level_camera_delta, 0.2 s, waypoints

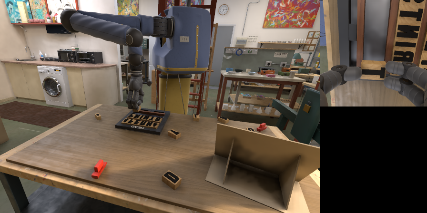R -122 319 811, 0 100 0, -24 0 -97, 39, tips 0 -32 159, 15 30 160, -15 30 161. Base. Camera 1266, 1 36 93, 100 -3 0

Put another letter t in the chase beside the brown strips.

R499506501498501499485t500512494i500491497m500490496 B500500500
